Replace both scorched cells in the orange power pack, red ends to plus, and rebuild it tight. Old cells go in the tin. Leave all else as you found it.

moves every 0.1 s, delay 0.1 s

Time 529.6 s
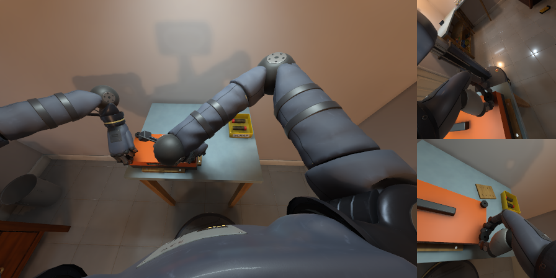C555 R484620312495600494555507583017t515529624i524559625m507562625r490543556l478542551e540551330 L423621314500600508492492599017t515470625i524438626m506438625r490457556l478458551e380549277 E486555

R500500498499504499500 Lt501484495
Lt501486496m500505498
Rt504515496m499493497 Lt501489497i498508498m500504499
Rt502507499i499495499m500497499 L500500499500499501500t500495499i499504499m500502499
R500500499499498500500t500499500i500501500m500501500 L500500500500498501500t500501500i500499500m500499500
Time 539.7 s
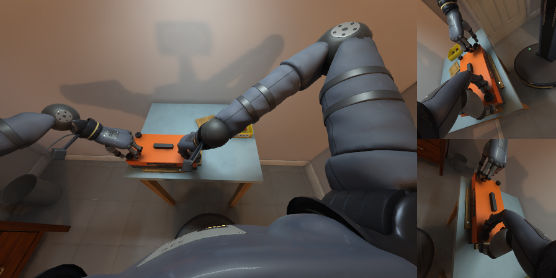C555 R484621311508600497408509538034t515522625i524571626m506571625r490541564l479539558e570531327 L423621315492600498404492473035t515478625i524428625m507428625r490459564l478460557e364549248 E486555

R499499501499475501500r500500502 L500499500500475499500r500500502l501500501
R500500501499483501500l500500501 L500500500500484500500r500500502
R500500500500486500500e488480496 L500501500500486500500l500501501
R500500500500486500500 L500500500500486500500
R500500499500486500500 L500500499500486500500l500501501
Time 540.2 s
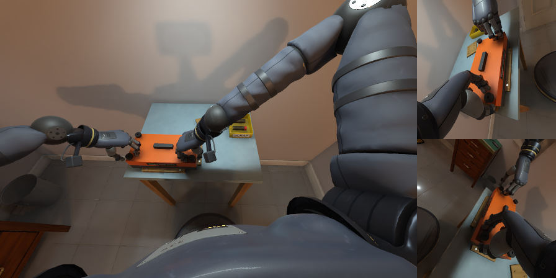C555 R484620311508600500400508502034t515522625i524571626m506571625r490540566l478539560e565520324 L423621315494600495420492441035t515478625i524428625m507428625r490459566l478461559e362548242 E486555

R500500500500486500500e478476491 L500500500500486500500
R500500501500487500500 L500499500500486500500
R499500501500483500500 L500499500500483500500
R500500499500475500500e538558518 L500500500500476500500
R503500500500470500500e535567515 L501500501500470501500
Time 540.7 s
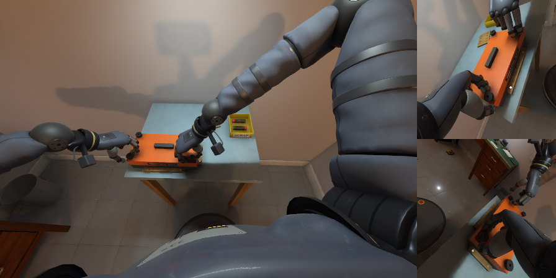C555 R484620311508600503405508470034t515522625i524571626m506571625r490540566l478539560e568526326 L423621315496600494443492418035t515478625i524428625m507428625r490459566l478461559e362547240 E486555

R502500500500468500500e520561510 L501500501500468500500
R500500499500464500500e505555507 L499500500500464500500
R500500500500460500500 L498500500500460500500
R500501500500456500500 L499500500500456500500
R501500500500450500500 L500500500500450500500
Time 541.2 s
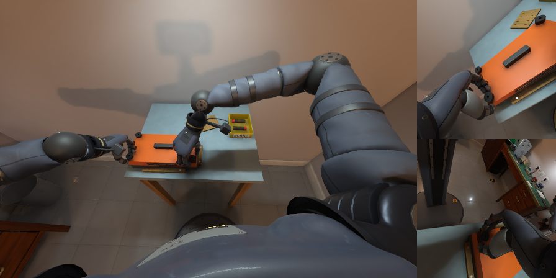C555 R484620312504600507446508416034t515522625i524571626m506571625r490540566l478539560e569551330 L423621315501600492509492401035t515478625i524428625m507428625r490459566l478461559e363550245 E486555

R501500500500444500500e457506505 L500500500500444500500
R500500500500441500500 L500500501500441500500e520505552
R500500500501441499500 L499500500499441500500
R501500500501441499500 L500500499499441500500e526508545
R501500500501445499500e463491496 L501501498499445501500e522506536
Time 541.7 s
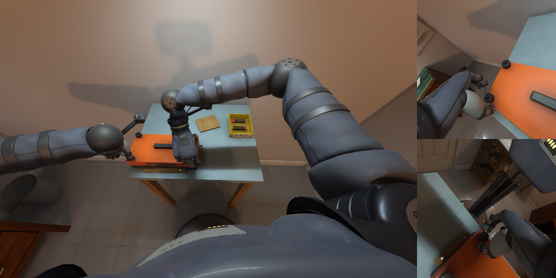C555 R484620311496600507548508413034t515522625i524571626m506571625r490540566l478539560e546552331 L423621315508600498591492460035t515478625i524428625m507428625r490459566l478461559e374553268 E486555

R501500501501466499500 L501500499499465501500
R501500500500487500500e492494499 L501500500499487500500
R501500500500498500500
hold
R500501500
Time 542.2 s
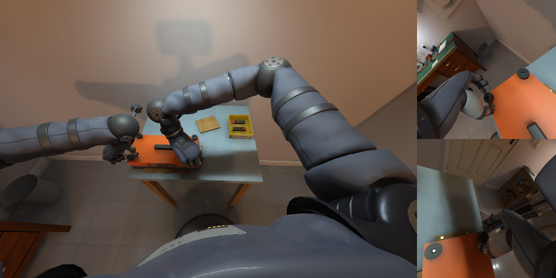C555 R484622311494600505573508432034t515522625i524571626m506571625r490540566l478539560e540551330 L423622315508600499599492490035t515478625i524428625m507428625r490459566l478461559e377555274 E486555

hold
R499500500
R499500500
hold
hold
Rt500505500i500495500m500496500 Lt500495500i500504500m499504500
